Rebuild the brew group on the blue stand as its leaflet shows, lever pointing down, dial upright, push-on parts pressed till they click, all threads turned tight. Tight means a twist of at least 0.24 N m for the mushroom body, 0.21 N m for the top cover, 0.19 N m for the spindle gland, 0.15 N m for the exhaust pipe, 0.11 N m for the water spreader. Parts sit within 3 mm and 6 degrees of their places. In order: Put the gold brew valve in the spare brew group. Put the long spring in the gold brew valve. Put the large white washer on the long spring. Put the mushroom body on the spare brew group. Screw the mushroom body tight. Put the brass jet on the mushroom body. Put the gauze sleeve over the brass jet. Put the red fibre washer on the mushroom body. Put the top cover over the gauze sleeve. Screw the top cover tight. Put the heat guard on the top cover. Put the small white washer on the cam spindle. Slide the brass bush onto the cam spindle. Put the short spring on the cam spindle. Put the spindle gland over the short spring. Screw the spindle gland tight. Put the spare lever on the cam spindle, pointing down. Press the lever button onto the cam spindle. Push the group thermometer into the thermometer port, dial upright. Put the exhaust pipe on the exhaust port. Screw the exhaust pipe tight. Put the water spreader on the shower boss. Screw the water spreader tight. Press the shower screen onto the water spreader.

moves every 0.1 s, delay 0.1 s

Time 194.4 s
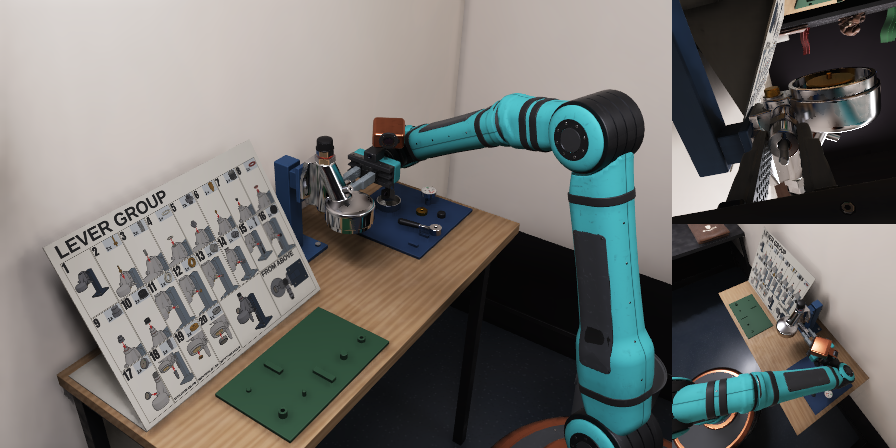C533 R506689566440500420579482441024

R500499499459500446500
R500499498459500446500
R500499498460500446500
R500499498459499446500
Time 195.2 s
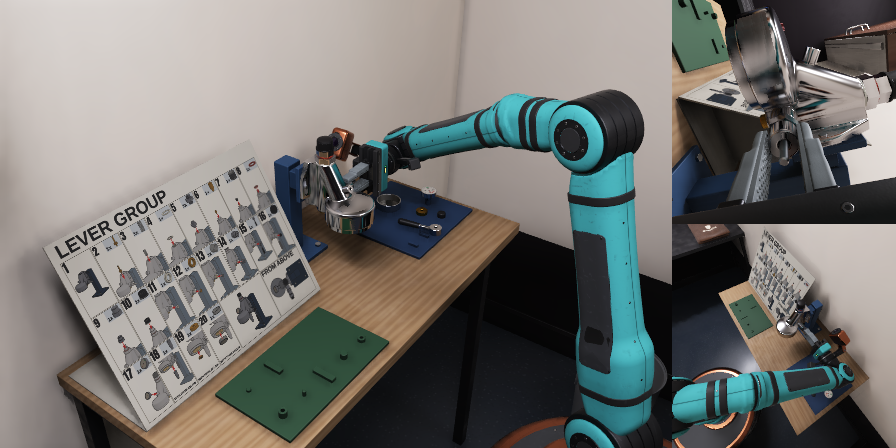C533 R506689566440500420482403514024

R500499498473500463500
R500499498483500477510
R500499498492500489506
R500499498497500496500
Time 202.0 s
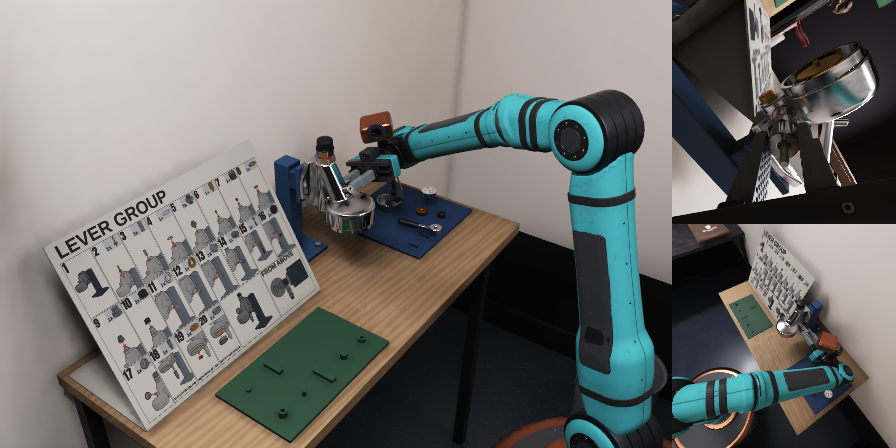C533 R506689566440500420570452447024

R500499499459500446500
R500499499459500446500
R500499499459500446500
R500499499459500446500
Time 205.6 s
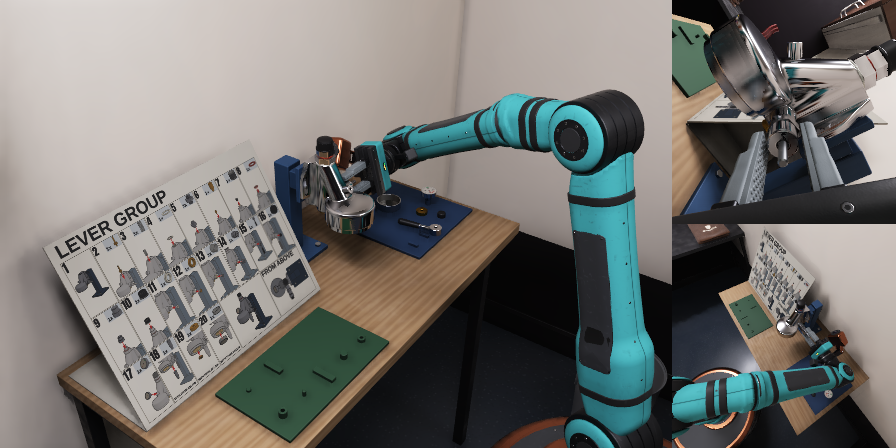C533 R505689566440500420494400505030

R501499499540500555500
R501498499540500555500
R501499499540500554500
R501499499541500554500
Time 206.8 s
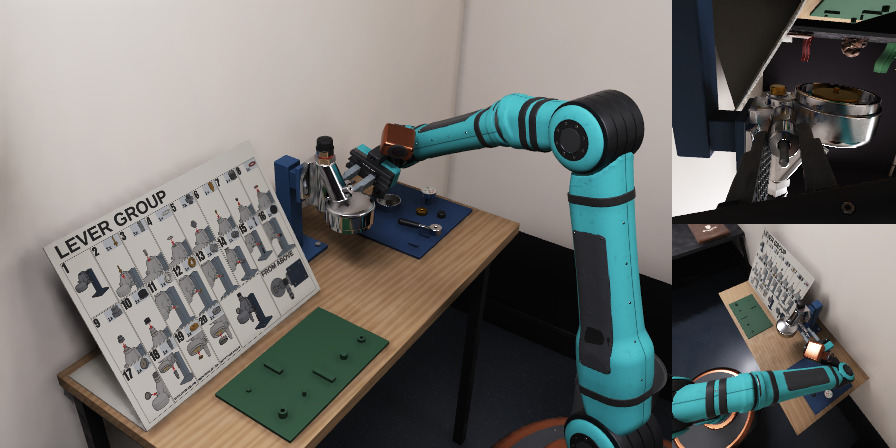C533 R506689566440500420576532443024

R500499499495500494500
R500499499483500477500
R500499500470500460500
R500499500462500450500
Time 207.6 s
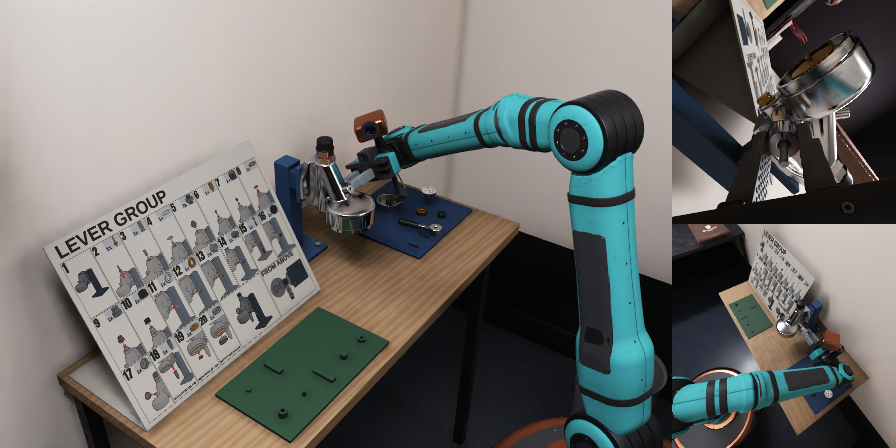C533 R506689566440499420564440452024

R500499499460500446500
R500499499460500446500
R500499499460500446500
R501499499459499446500
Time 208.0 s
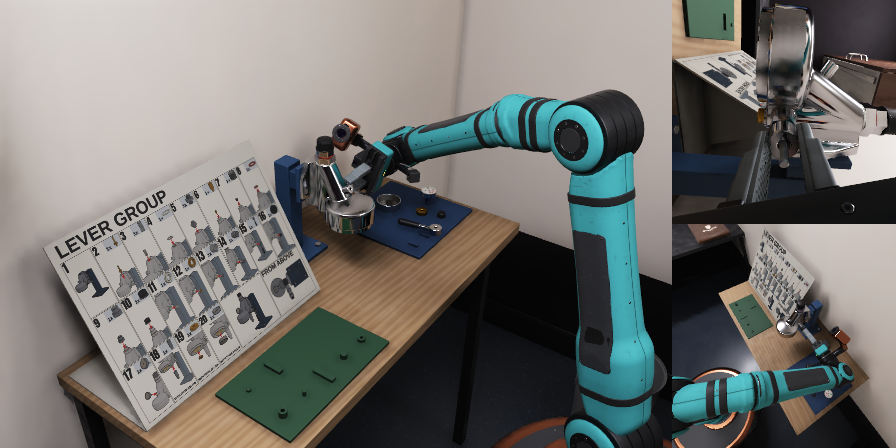C533 R506689566440499420510401493024

R501499499460499446500
R501499499466499454500
R501499499476500467510
R501499499486500481506
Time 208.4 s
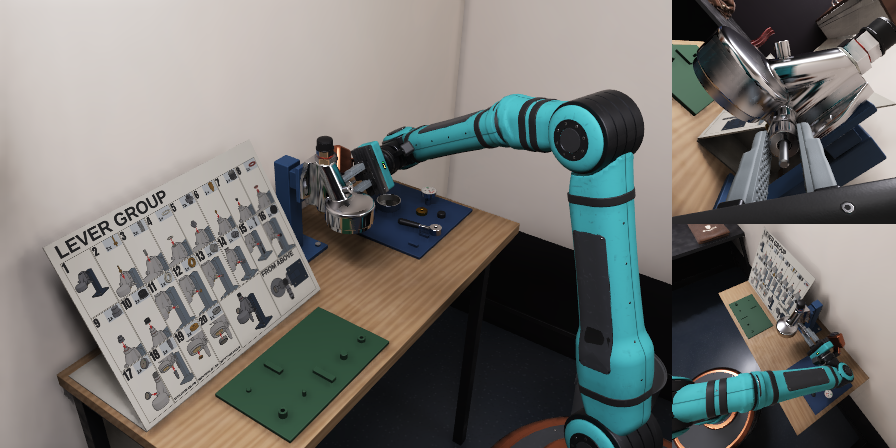C533 R506689566439499420454419536028

hold
hold
hold
R500498499510500513500
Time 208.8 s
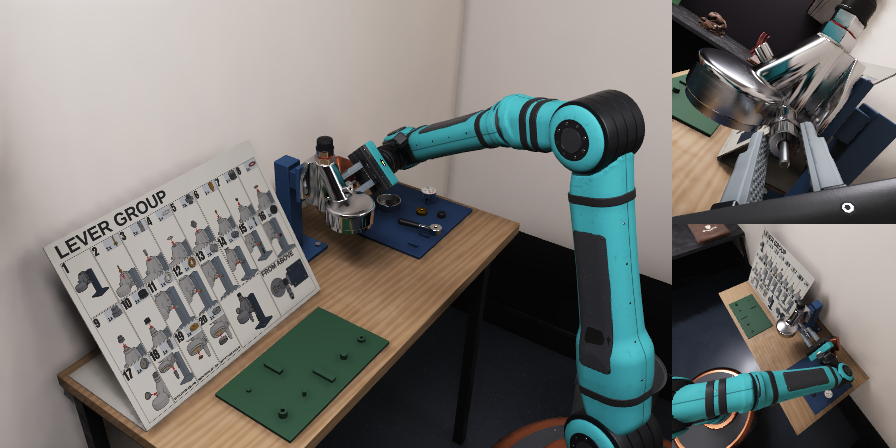C533 R506689566439499421445428543030

R500498499523500530500
R500498499534500545500
R501499499539500552500
R501499500541500554500
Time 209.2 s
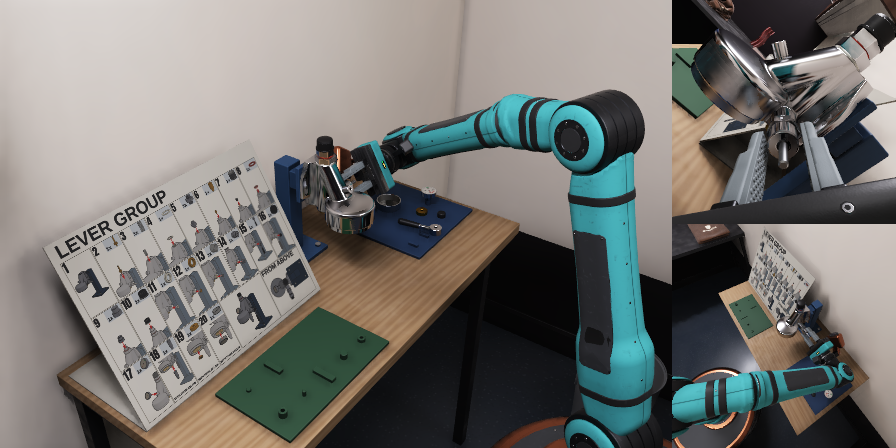C533 R505689566440500420475405519030

R501499500541500554500
R500499499541500554500
R500499499540500554500
R501498499540500555500
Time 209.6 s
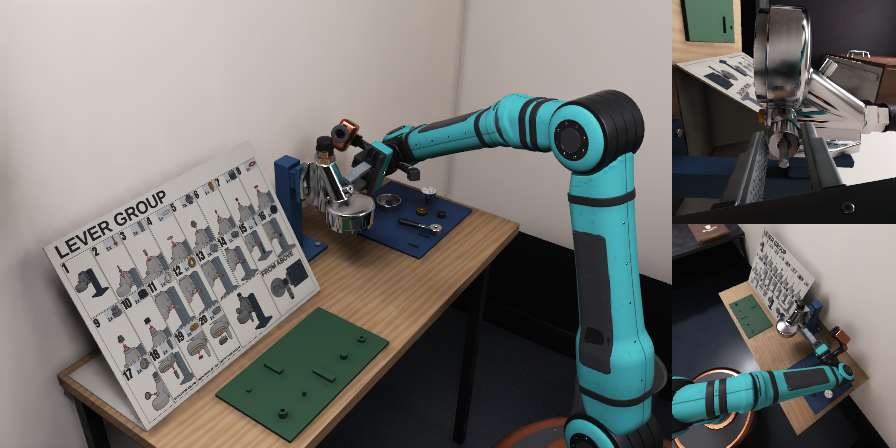C533 R505689566440500420537412472030

R501498499541500555500
R501498499541500554500
R501499499541500554500
R501499499538499551500
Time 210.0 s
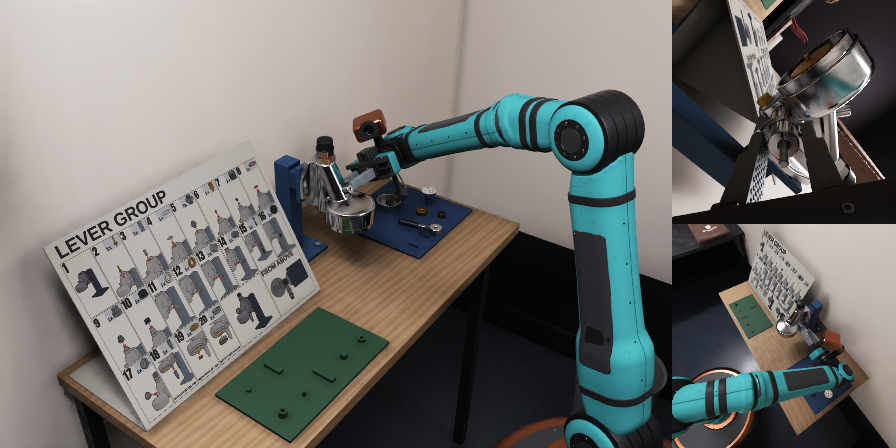C533 R506689566440500420577473442030

R501499499530499540500
R500499499521500527470
R500499499511500514500
hold
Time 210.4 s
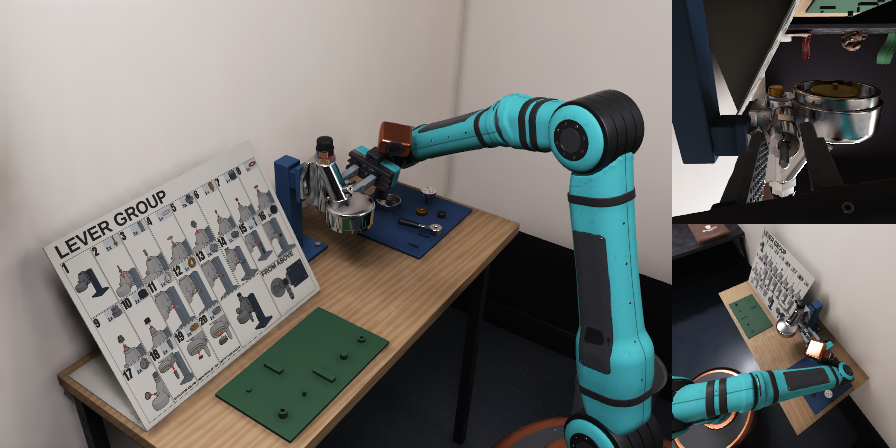C533 R506689566440500420577529442025

R501499499501500502500
R501499500497500496500
R500499500485500481500
R500499500472500463500
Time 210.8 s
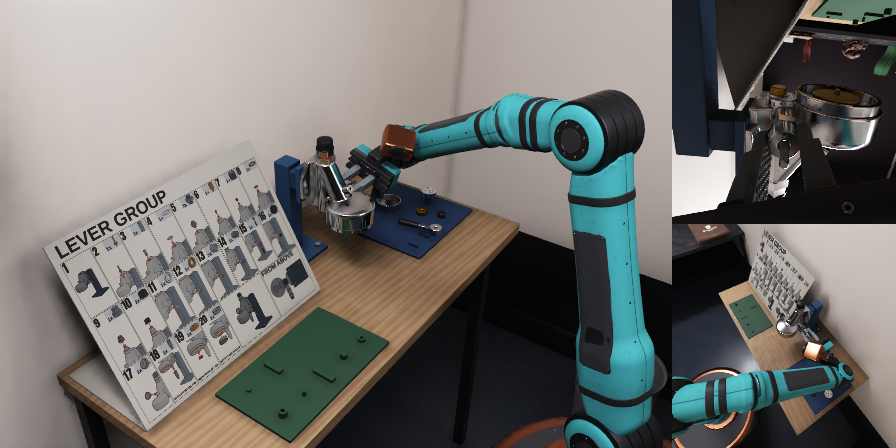C533 R506689566440500420576531443024

R500499499464500452500
R500499499460500447500
R500499499459500446500
R500499500459500446500
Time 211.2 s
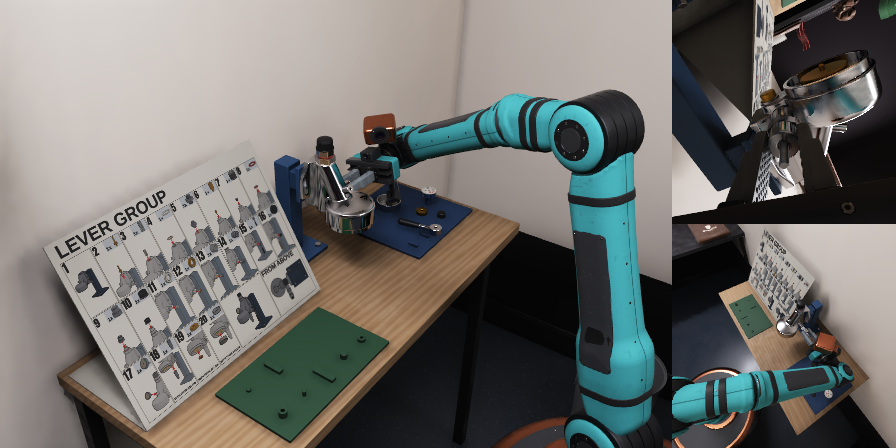C533 R506689566440500420576471443024

R500499500459500446500
R500499500459500446500
R500499499459499446500
R500499499460499446500
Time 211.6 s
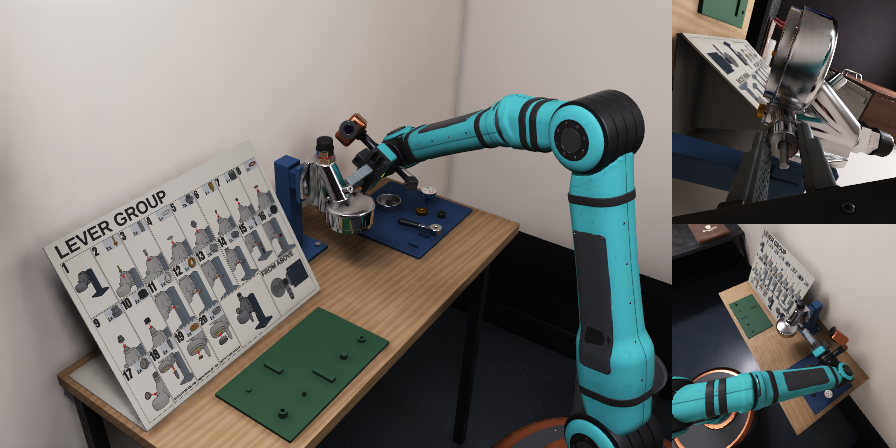C533 R505689566440500420528406479024

R500499499460500446500
R500499499460500446500
R500499499465500453500
R500499499474500464500
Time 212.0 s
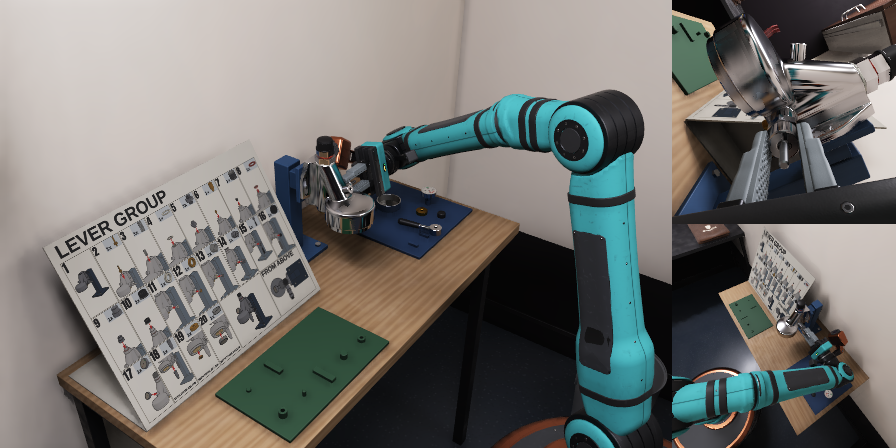C533 R505689566440500420473406521024

R500499499484500478510
R500499499492500489506
hold
hold
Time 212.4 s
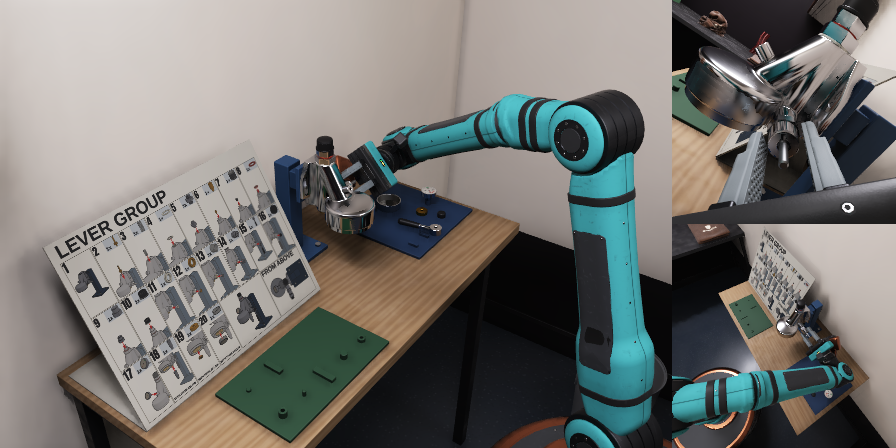C533 R505689565439499420445428542030

R501499500508500510500
R501499500521500527500
R501498500532500543500
R501498499538500551500
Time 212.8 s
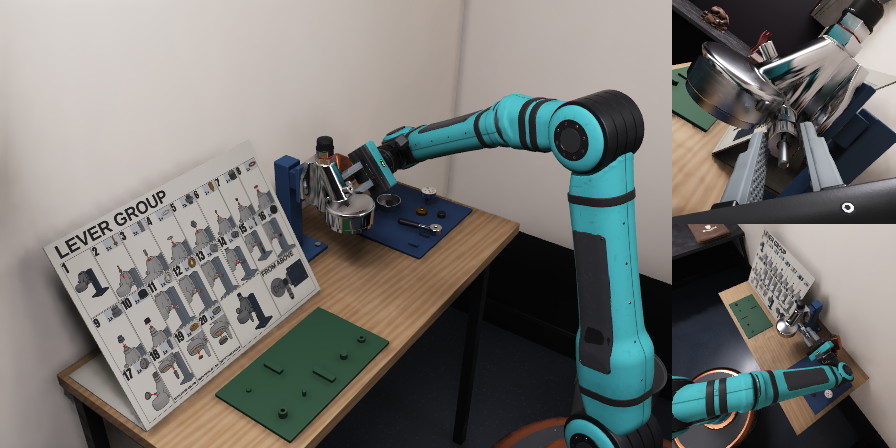C533 R505689566440500420458415532030

R501498499540500554500
R501499499541500554500
R500499499541500554500
R500499499541500554500
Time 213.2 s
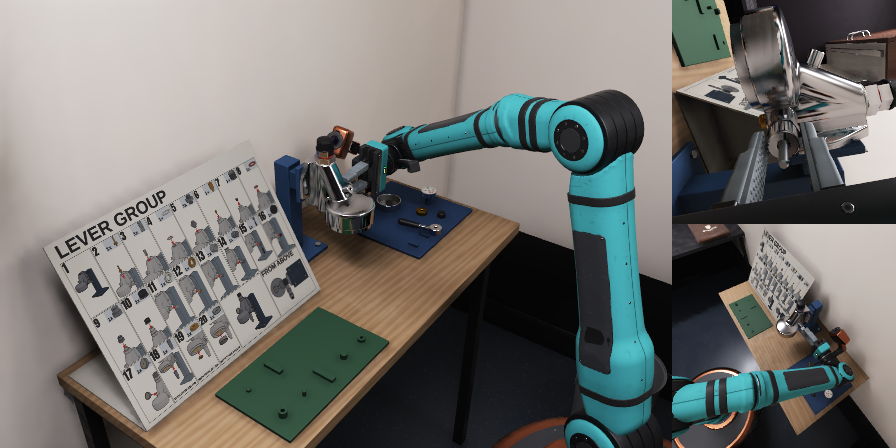C533 R505689566440500420519403486030

R501498499540500555500
R501498499540500555500
R501499499540500555500
R501499499541500554500
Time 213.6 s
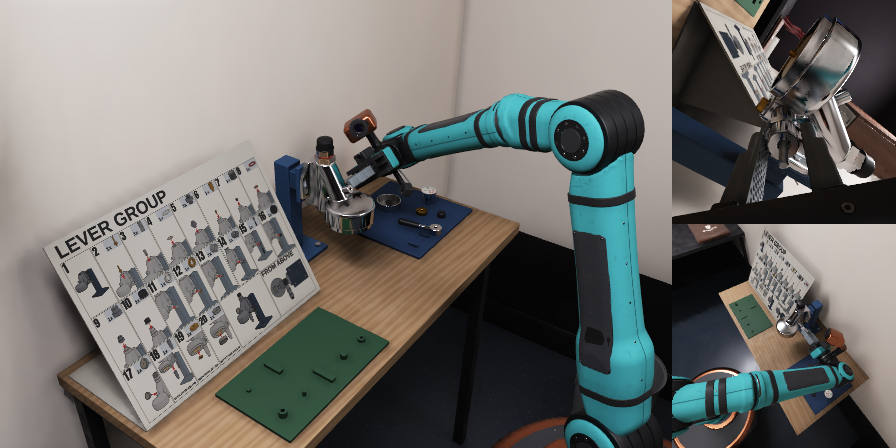C533 R505689566440500420570451448030

R501499499540500553500
R501499499532500543500
R501499499523500530500
R500499499513500516500
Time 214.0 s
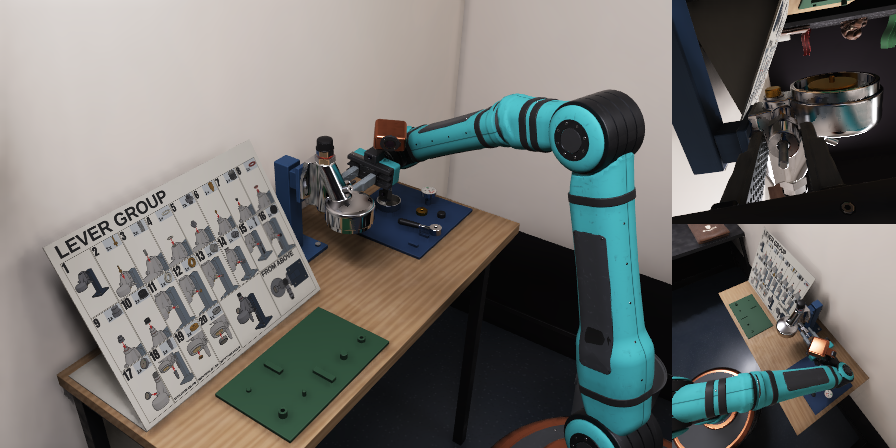C533 R506689565440499420578521441030

hold
hold
hold
hold
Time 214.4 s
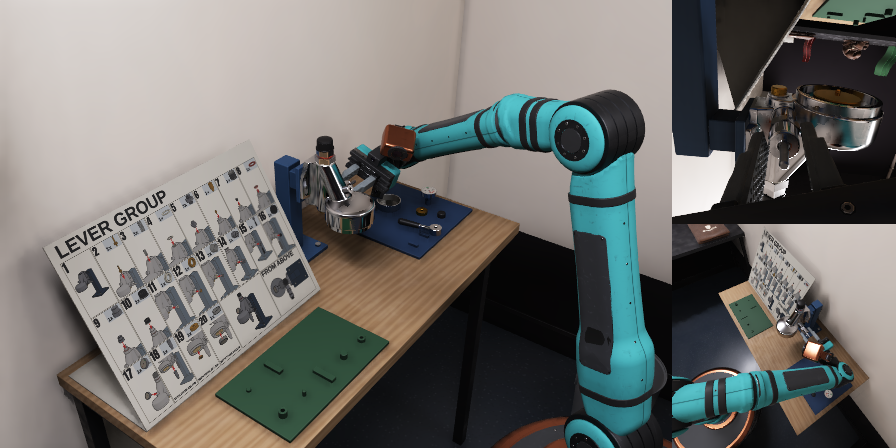C533 R505689565440500420575533443030

R501499500500499500470
hold
hold
R501499500500500500500
R501499500494500492500
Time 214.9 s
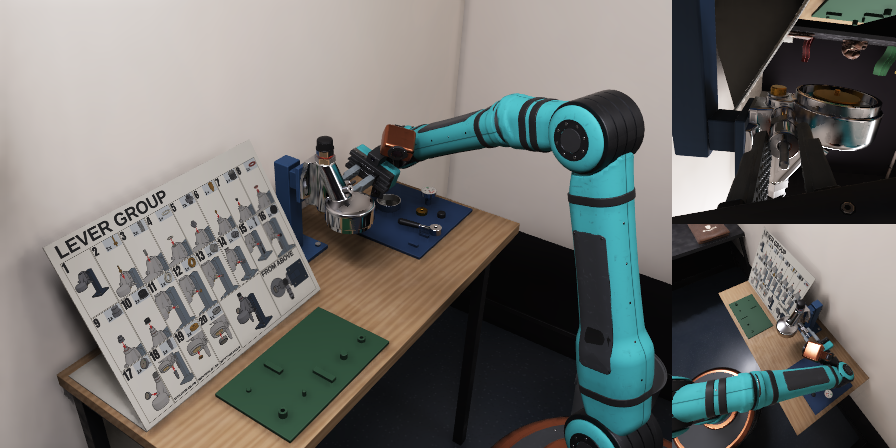C533 R505689565440500420576533443024

R501499500481500475500
R500499500469500459500
R500499500462500450500
R500499500460500447500
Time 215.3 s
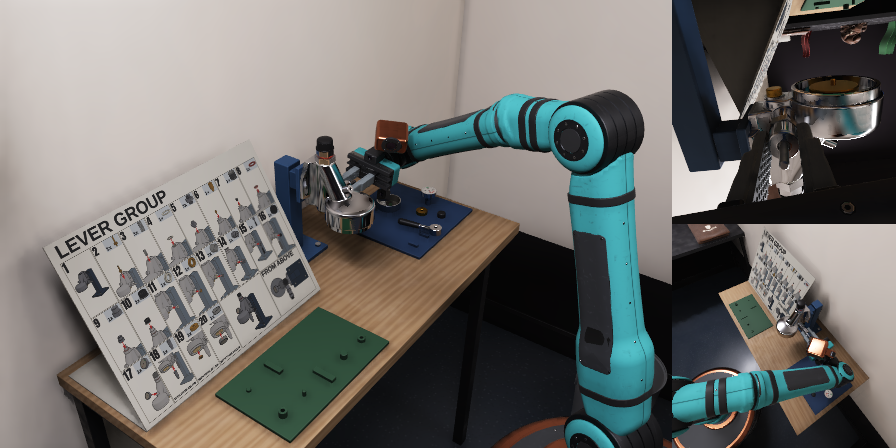C533 R505689565440500420580494440024

R500499500459500446500
R500499500459500446500
R500499500459500446500
R500499500459500446500
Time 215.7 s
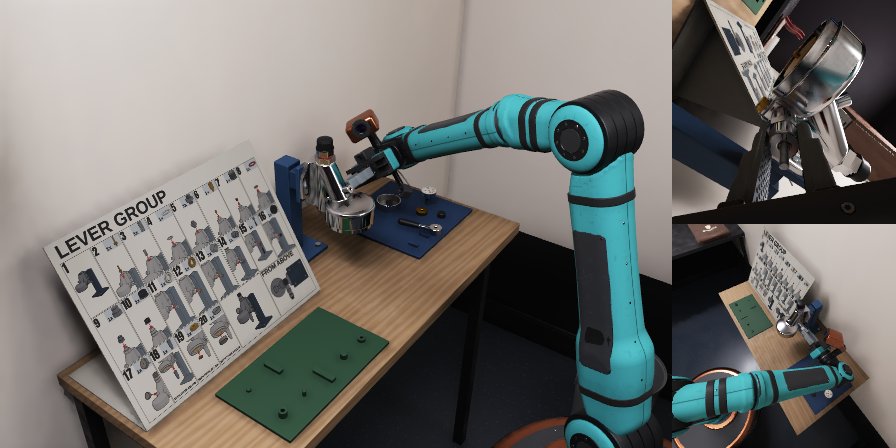C533 R505689565440499420552424461024

R500499500459500446500
R500499500459499446500
R501499500459499446500
R501499500460499446500
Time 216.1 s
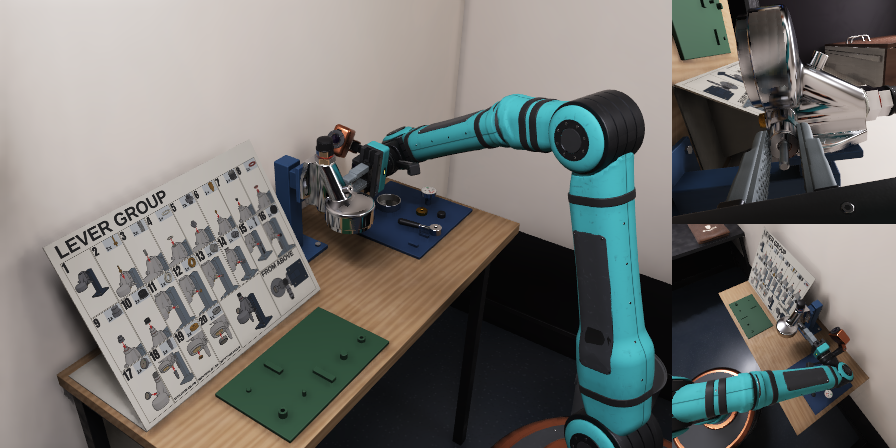C533 R505689565440499420492401507024

R501499500467500456500
R501499500477500468510
R501499500487500482506
hold
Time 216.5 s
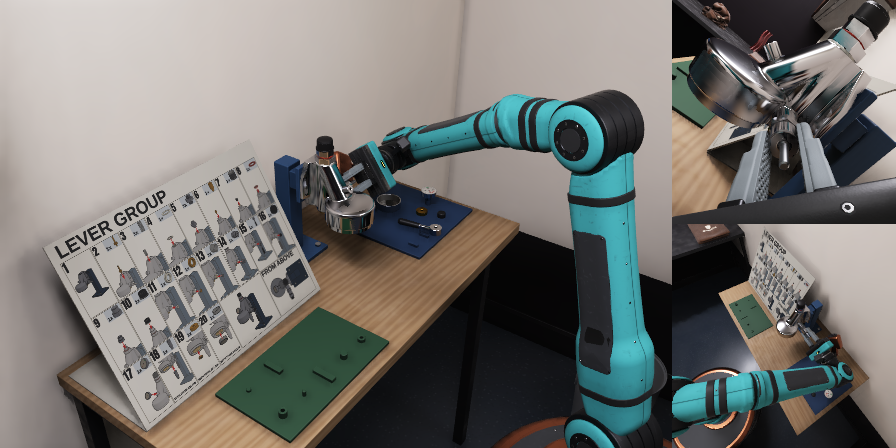C533 R505689565440499420450422538028

hold
R500499499501500501500
R500499499511500515500
R500498499524500532500
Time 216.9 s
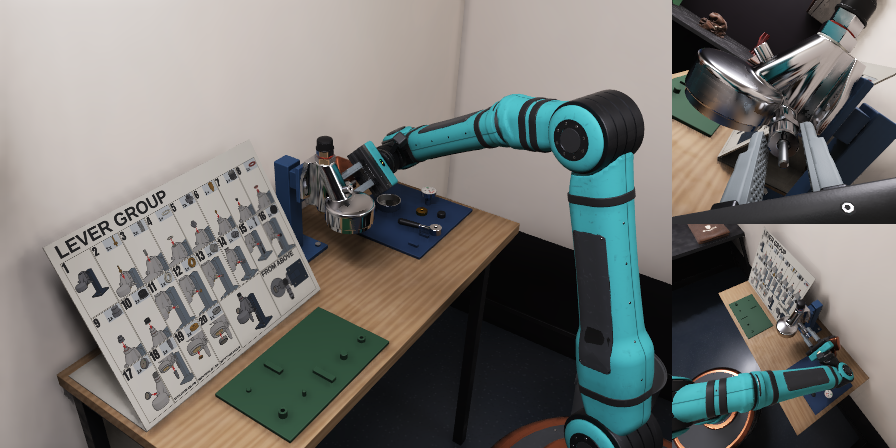C533 R505689566440500420445428542030

R501498499535500546500
R501498499540500552500
R501499499541500554500
R500499499540500554500
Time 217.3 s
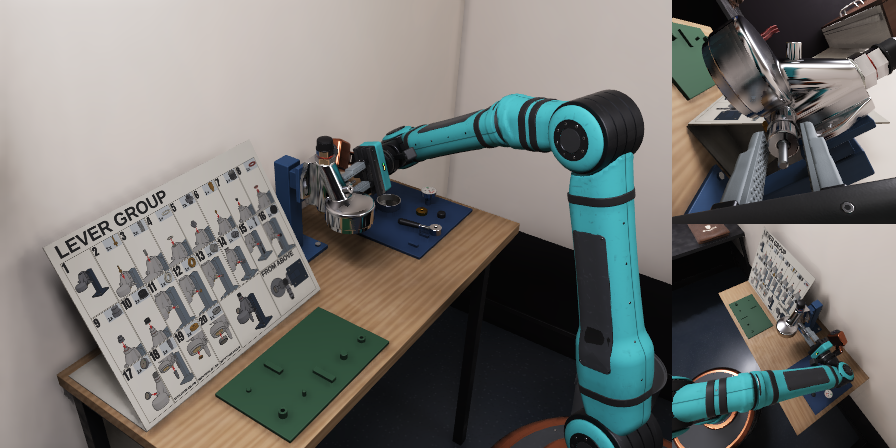C533 R505689565440500420492400506030

R500499499540500555500
R501498499540500555500
R501498499541500555500
R501498499541500554500
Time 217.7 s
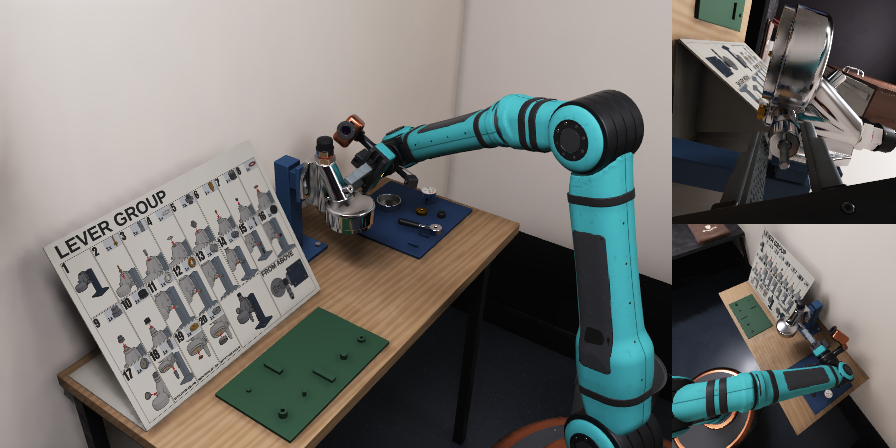C533 R505689565440500420546418466030

R501499499541500554500
R501499499540500554500
R501499499538500551500
R501499499529500539500
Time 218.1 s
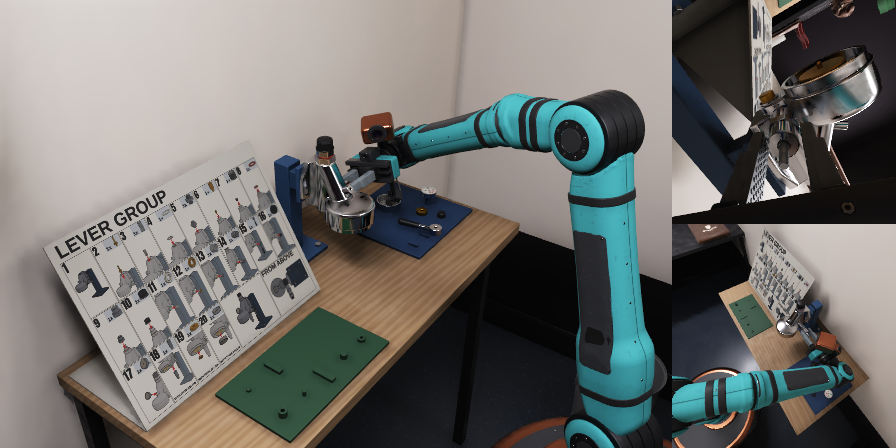C533 R505689565440500420580495440030

R501499499520500526470
R500499499510499513500
hold
hold
